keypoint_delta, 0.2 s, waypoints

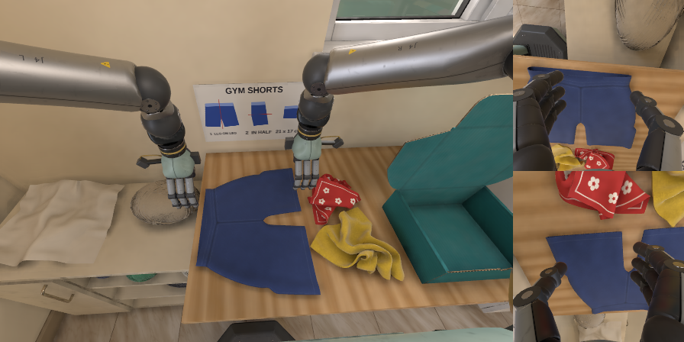R 133 486 429, 0 100 0, 6 0 -100, 91, tips 0 -54 145, 23 54 146, 0 54 146, -23 54 146. L -194 487 369, 1 100 0, -7 0 100, 92, tips 0 55 146, 23 -55 147, 0 -55 147, -23 -55 147. Base. Camera 626, 0 75 66, 100 0 0

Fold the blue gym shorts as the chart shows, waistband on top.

R494512519500500492499501513t500506500i500494500m500494500r500494500 L507512514501500491500501511t500494500i500504500m500504500r500504500 B500500500
